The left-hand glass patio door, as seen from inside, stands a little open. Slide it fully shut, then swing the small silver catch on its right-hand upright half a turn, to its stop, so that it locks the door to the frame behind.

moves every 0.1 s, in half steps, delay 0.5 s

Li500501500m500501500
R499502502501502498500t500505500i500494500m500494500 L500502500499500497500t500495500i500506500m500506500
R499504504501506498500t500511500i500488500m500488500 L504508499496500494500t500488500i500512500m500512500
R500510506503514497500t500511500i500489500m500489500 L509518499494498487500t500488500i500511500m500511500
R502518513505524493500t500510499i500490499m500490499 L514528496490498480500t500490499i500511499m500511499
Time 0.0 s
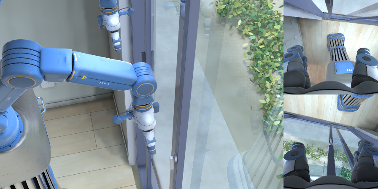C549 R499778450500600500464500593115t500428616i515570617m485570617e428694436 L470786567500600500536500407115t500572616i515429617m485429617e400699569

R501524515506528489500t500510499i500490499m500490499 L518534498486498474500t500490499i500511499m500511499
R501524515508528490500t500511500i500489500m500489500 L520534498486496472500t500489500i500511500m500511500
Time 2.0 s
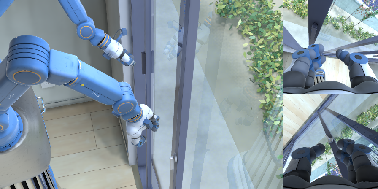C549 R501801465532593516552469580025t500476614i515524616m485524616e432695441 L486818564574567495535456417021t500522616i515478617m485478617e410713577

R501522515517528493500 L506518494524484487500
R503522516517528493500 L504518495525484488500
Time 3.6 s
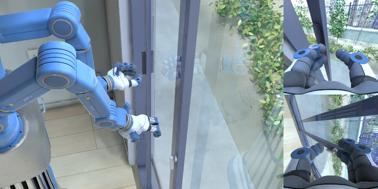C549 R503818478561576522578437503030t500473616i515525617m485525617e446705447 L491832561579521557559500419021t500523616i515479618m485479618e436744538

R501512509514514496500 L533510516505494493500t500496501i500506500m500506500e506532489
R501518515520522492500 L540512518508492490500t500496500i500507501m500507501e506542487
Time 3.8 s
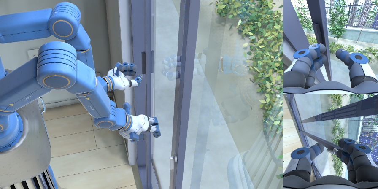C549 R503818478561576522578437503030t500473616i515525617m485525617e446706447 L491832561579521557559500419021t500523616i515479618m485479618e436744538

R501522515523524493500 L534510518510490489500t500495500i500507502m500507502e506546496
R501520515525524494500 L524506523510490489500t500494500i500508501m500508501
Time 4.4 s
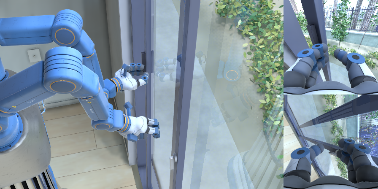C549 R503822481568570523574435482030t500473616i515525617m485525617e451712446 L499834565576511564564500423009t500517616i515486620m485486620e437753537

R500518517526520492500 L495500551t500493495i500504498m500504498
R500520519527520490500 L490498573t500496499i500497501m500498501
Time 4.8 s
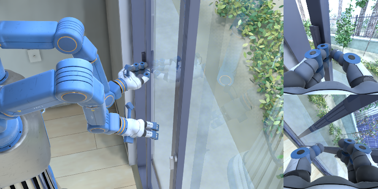C549 R503827484576561523564436457030t500473616i515525617m485525617e457721445 L500835570573501569569500427000t500510616i516496618m485496618e437760537

R501520522529516489500 L481500616t500494498i499494504m500494504
R500520519529516489500 L483500610t500498500i499491505m501491505e495502551
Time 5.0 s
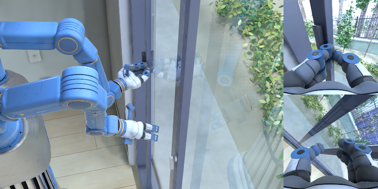C549 R503829485580556523558440445030t500473616i515525617m485525617e460726445 L499835572573500569569500427000t500511615i515501615m485501615e438761539

R500520519529514491500 L484500600m501491505e494500542
R502520518529514491500 L488500589
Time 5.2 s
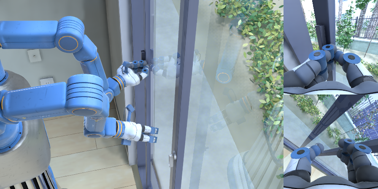C549 R503831487583550523551444435030t500473616i515525617m485525617e462733444 L498835579573500568568500427000t500511616i516503613m484503614e437760543

R502520520531512490500 L491500575
R502518520531512490500 L494500561
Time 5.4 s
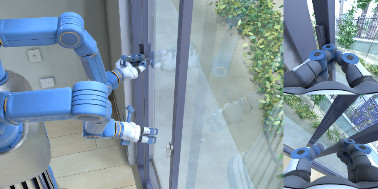C549 R503833489587544522545450426030t500473616i515525617m485525617e465740444 L496835589573500569569500427000t500510616i517503614m484503614e437760548

R500518517529510491500 L496500549
R500516513524508491500 L499500540
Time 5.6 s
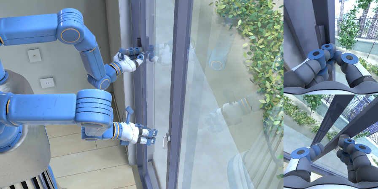C549 R503836490590539522538458418030t500473616i515525617m485525617e466747443 L494835598572500569569500428000t500509617i516502614m484502614e437760552

R501510511517504493500 L500500538t500489492i499502499m501501499
R501506509510502495500 L499500540
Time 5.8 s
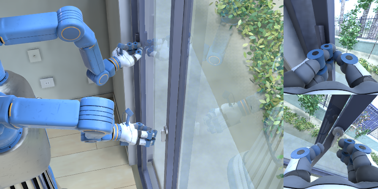C549 R503838492592532522533466412030t500473616i515525617m485525617e467754443 L492835604572500569569500428000t500509617i517501615m484502615e436760555

R501504509 L497500546t500499499i499492505m501491505
L496500547t500480486i498506496m501505496
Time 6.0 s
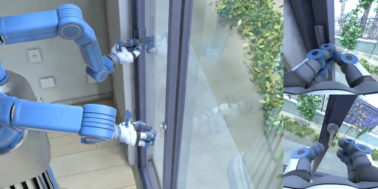C549 R503840494594527521528476407030t500473616i515525617m485525617e467761442 L491835608572500569569500428000t500509617i517501615m484502615e436761558

Lt500482489i498503498m501502498
L497500546t500484491i498500500m501500500
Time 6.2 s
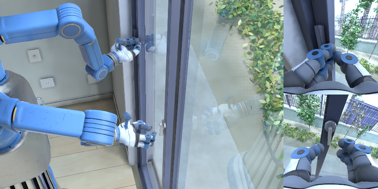C549 R503841494595522521525482405030t500473616i515525617m485525617e467765442 L491835609573500569569500427000t500509617i517502614m484503614e435761559

Lt500488494i498497502m502497502
Lt500492495i498495503m502495503
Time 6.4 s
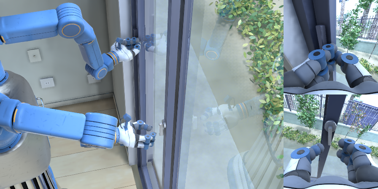C549 R503841495595521521525484404030t500473616i515525617m485525617e467767442 L491835610573500568568500427000t500510616i517505612m484506612e435761559

Lt500493496i498494504m502494504
hold
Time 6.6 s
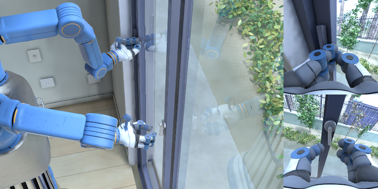C549 R503841494595521521525484405030t500473616i515525617m485525617e467766442 L491835610574500568568500426000t500509616i517506612m483506612e435761560

R501500511
R501500515
R501500515
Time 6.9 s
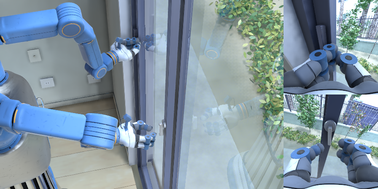C549 R503841494595521521525484405030t500473616i515525617m485525617e467766442 L491835610574500568568500426000t500509617i517505612m483506612e435761560

hold
hold
R509502510499500496500t500501500i500499500m500499500 L499500540
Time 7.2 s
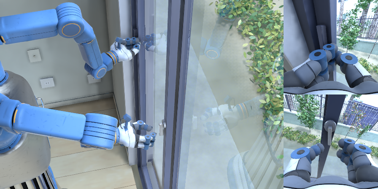C549 R503841495595521521525484405030t500473616i515525617m485525617e467766443 L491835610574500568568500426000t500510617i517505612m483505612e435761560

R519506511501500490500 L497500533t500497498i498490506m502490506
R527508514503500486500t500508497i500494498m500494498 L490500516t500509501i498480507m502480507
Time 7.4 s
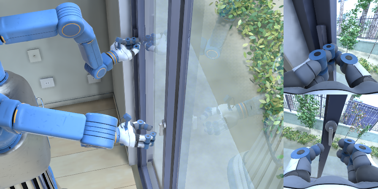C549 R503841495595521521525484405030t500473616i515525617m485525617e467767443 L491835610574500568568500426000t500510617i517505612m483505612e435761560

R531508513503500484500t500504500i500496500m500496500 L484500499497494503500t500515499i498473506m502473506
R526508509502500488500t500503501 L473500480494496504500t500515499i498471504m502471504
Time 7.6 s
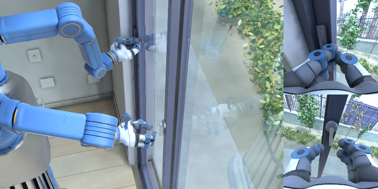C549 R503841495595521521525484405030t500473616i515525617m485525617e467767443 L491835610574500568568500426000t500510617i517505612m483505612e435761560

R520504503501500492500t500502501i500497501m500497501 L465498467494498506500t500512498i498475502m501475502
R513500498501500496500t500503501i500496501m500496501 L457496460493500508500t500506499e502472482
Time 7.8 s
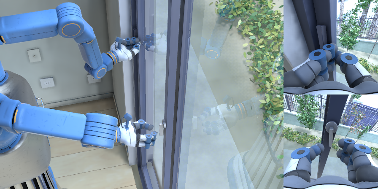C549 R505842496596517521524483404029t500474616i515525617m485525617e467769444 L491835610573500568568500427000t500510617i517505612m483505612e435760559

R507500498501500498500t500504500i500496500m500496500 L452498460490500509500i500492501m500493501e501466479
R503500499492500497500t500505500i500495500m500495500 L450498468490498509500i500497501
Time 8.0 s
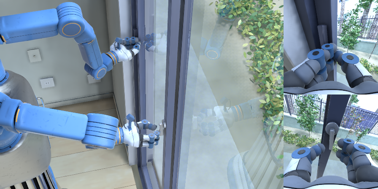C549 R509843498597511521523483404022t500478614i515522616m485522616e467772445 L490835609572501569569500428000t500516618i517497615m484497615e435759559

R501498496480498495500t500505500i500494500m500494500 L450500474490500509500
R501494490463496491500t500504500m500495500 L462498482494500506500
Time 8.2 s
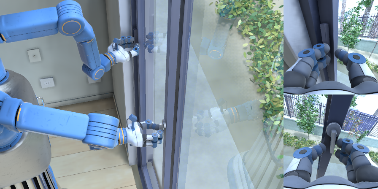C549 R512844498597508521523483404020t500478616i515521617m485521617e467774446 L486835606572505570570500428020t500524616i515481616m484481617e435756558

R501492485445496487500t500505498i500495498m500495498 L476498490497500503500
R505488479429496484500t500510493i500492495m500493495 L489500494
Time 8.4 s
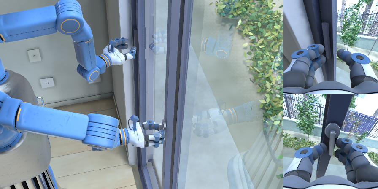C549 R513844498597507521522483404016t500480616i515519618m485519618e467774446 L480834602572510569569500428029t500527616i515475617m485475617e436753555

R506482477417494482500t500513492i501492494m500493495 L499500497499500502500
R503476480414494481500t500510493i501493495m500496497
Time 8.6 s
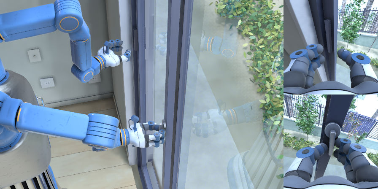C549 R513844497597507522523476406011t500483616i515516618m485516618e468773447 L475834599571515569570500428030t500527616i515474617m485474617e435749555

R501474485412494480500t500512493i501491495m500495497 L498498499
R499472491412494478500t500513492i501490494m500494497
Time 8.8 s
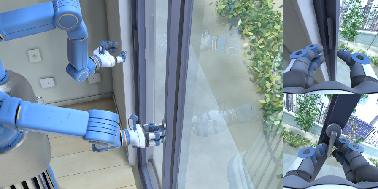C549 R513843496597507522523456413009t500482617i515515618m485514617e468770450 L472834598571517569570500428030t500527616i515474617m485474618e435748555

R498468495412494478500t500514492i501488494m500493497
R495468502412494480500
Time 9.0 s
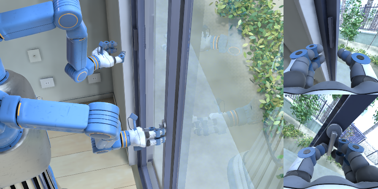C549 R514842494597508522521430432006t500484615i515514617m485511615e469765454 L472835597571517569570500428030t500527616i515474617m485474618e435748555

R495470509412492480500
R495470513414492481500t500513492i502489494m500495497
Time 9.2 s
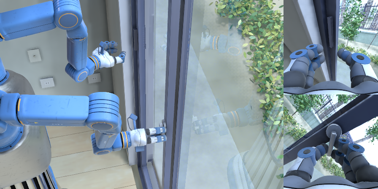C549 R515839492597508522516410459006t500484615i515515617m485510615e469761459 L472834597571518569570500428030t500527616i515474617m485474618e435748555

R493472519414492481500t500512493i502490494m501496498
R491476525412492480500t500511493i502491494m501497498
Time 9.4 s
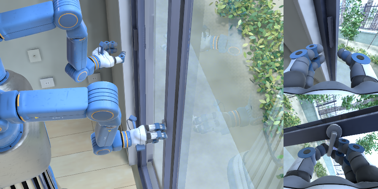C549 R515836490597507521509401492005t500485615i515514617m485510615e468756465 L472834597571518569570500428030t500527616i515474617m485474618e435748555

R490480528412492480500t500510494i502492495m500498499
R491486533413492483500
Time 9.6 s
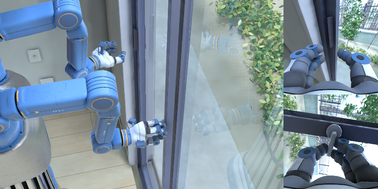C549 R515833490597507521502403526005t500484616i514514618m484509615e467752472 L472834597571517569570500428030t500527616i515474617m485474618e435748555

R490490535415494483500t500509495
R491496533421494483500i502493496
